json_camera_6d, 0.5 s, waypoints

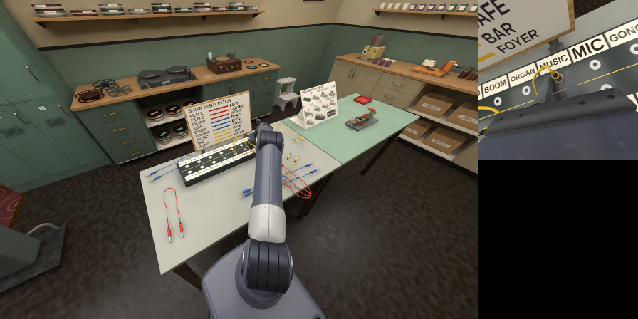R 85 -137 1111, -27 14 95, 90 -30 30, 26. Base. Head -31 45. Camera 762, 0 -70 -71
{"arm": {"position": [0.085, -0.137, 1.111], "rotation": [-0.327, -0.944, 0.041, 0.904, -0.300, 0.303], "gripper": 0.026}, "base": [0.000, 0.000, 0.000], "head": [-0.549, 0.787]}

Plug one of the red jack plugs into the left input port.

{"arm": {"position": [0.104, -0.165, 1.028], "rotation": [-0.282, -0.958, 0.045, 0.918, -0.257, 0.301], "gripper": 0.026}, "base": [0.000, 0.000, 0.000], "head": [-0.548, 0.788]}
